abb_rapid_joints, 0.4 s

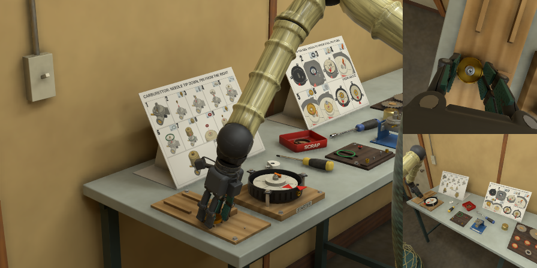R joints 119 6 45 114 -98 -47 -69, 652 77 33, 31 -3 -95, -9 -100 0, 47. Torso joints 655. Camera -315 1297 809, 60 -73 -34, -77 -63 -1
MoveAbsJ [119.2,6.3,45.0,114.2,-97.6,-47.2,-68.9], vmax, fine, tool0;
g_MoveTo 46.5;
Set_torso [655.2];

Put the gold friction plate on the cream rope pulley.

MoveAbsJ [121.8,7.2,46.0,115.2,-94.7,-47.8,-70.9], vmax, fine, tool0;
g_MoveTo 36.7;
